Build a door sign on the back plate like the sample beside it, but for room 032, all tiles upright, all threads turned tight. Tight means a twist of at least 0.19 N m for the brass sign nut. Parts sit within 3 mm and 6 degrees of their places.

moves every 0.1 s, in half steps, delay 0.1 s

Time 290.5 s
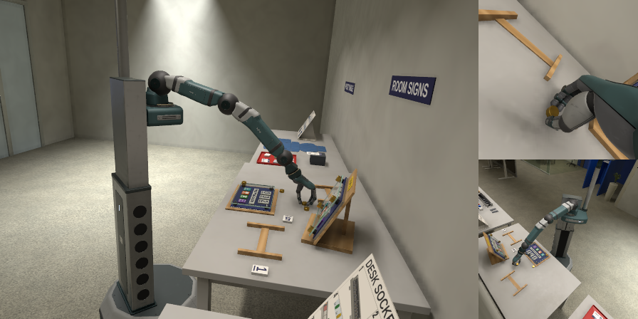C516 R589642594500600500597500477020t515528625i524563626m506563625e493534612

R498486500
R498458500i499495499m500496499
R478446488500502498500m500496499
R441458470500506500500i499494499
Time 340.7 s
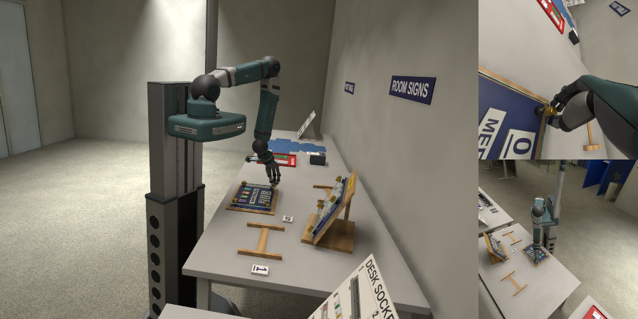C516 R556632628520597486556500583017t516529624i524562626m506562625e537491612

hold
R491502506500496500500
R482504511500494498500
R482508511
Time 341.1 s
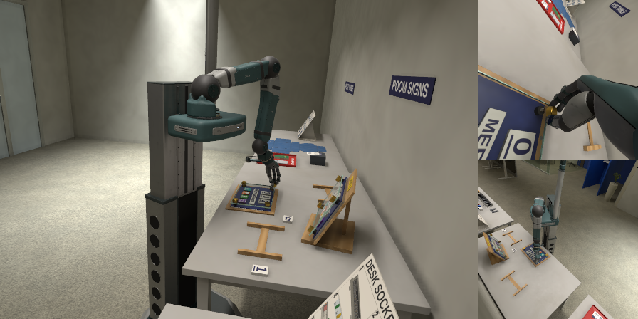C516 R555632629521597487555500584017t516529624i524562626m506562625e536492614

R489510506500498500500
R497508504
R500508500
Rt502511497m500497498
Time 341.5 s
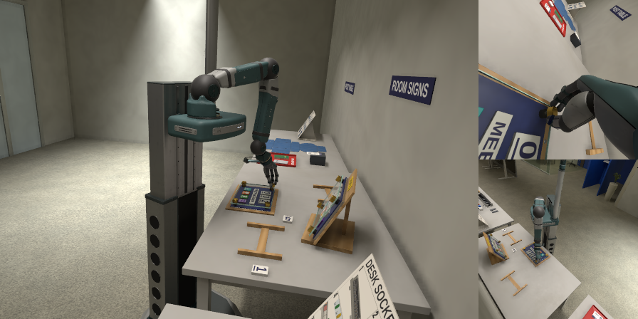C516 R553633629521597487554500584017t515529624i524561625m506562625e536493615

R502506498t502512497i499494498
R502506500m500496499
R502506502t503512497i498493498
R497504506500498500500
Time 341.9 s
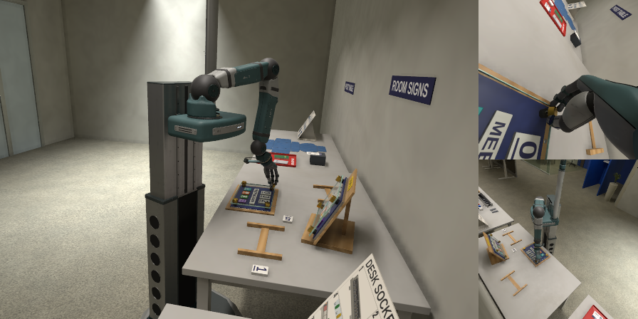C516 R554633629521597487554500584016t514530624i524560625m506562624e536493615

R495504505
R494504501
R495506495
R497506493
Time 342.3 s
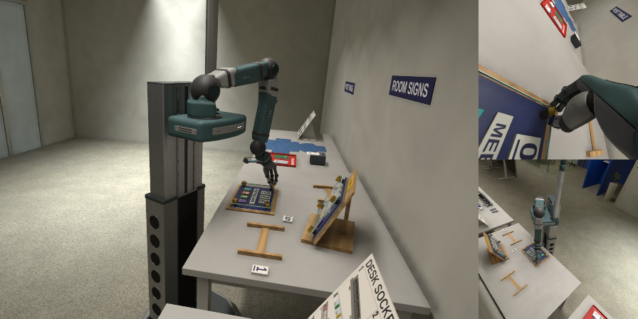C516 R553633630521597487553499585016t514530624i523560625m506562624e536493615

R502506492500502502500
R503506496
R502508500
R500508502
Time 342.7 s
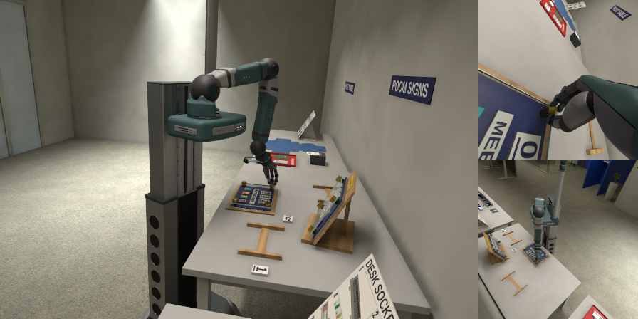C516 R553633629521597487554500584016t515530624i523560625m506561624e536493615

hold
R500510500500500500500
hold
hold
